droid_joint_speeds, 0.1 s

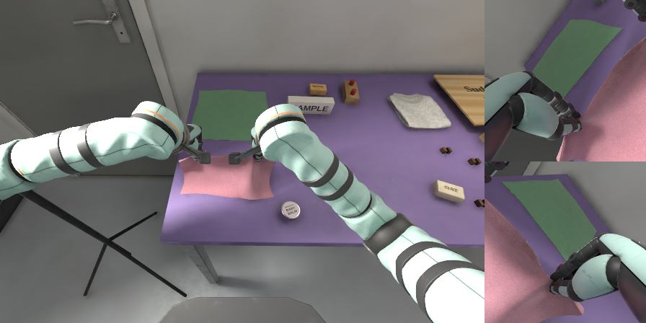R joints 48 17 -34 115 63 -134 96, 483 -37 89, 0 1 -100, 99 12 0, 0, tips 12 32 105, 18 42 105, 3 43 106. L joints 64 52 -56 122 72 -103 101, 485 112 90, 0 1 -100, -99 15 0, 0, tips 13 -32 105, 19 -41 105, 7 -41 105. Torso joints 222. Base. Head 0 45. Camera 152 1 516, 59 0 -81, 0 -100 0

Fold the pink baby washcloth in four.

[0.29, -0.04, 0.20, -0.26, 0.20, -0.07, -0.08, 1.00, 0.000, 0.000, 0.000, 0.000, 0.000, 0.000, 0.000, 0.000, 0.000, 0.25, -0.02, 0.12, -0.29, 0.28, 0.01, -0.22, 1.00, 0.000, 0.000, 0.000, 0.000, 0.000, 0.000, 0.000, 0.000, 0.000, 0.000, 0.000, 0.000, 0.00, 0.00, 0.00]
